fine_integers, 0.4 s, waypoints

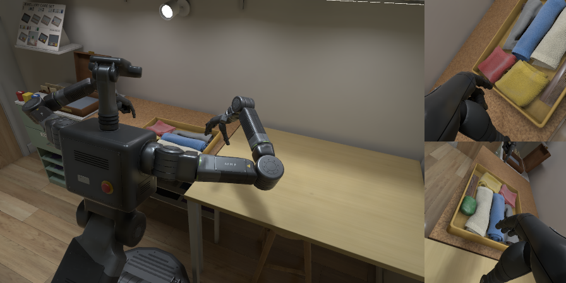R 445 -232 914, 2 6 -100, 25 97 7, 96, tips 15 -12 123, 21 106 124, 4 107 125, -13 107 122, -27 102 104. L 435 273 913, -15 6 -99, -91 39 16, 72, tips 15 13 123, 15 -105 123, 6 -44 74, -10 -41 65, -21 -39 59. Base. Camera -577 -663 1602, 77 34 -54, 40 -92 -1
44456,-23222,91447,3945,31050,1018,9600,1492,-1193,12270,2140,10562,12398,407,10652,12538,-1288,10672,12172,-2707,10166,10365,43508,27289,91293,16707,-25492,-2045,7196,1514,1251,12291,1479,-10501,12338,595,-4390,7397,-1008,-4064,6543,-2149,-3906,5930,0,0,0

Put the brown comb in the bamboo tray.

45196,-26925,91513,4850,30846,1312,9600,1500,-1186,12272,2134,10568,12395,412,10658,12457,-1280,10667,12176,-2767,10427,10198,45022,34468,91727,14479,-27701,-509,7185,1606,1211,12261,1473,-10520,12331,596,-4391,7408,-1011,-4069,6562,-2125,-3937,5901,2,9,0
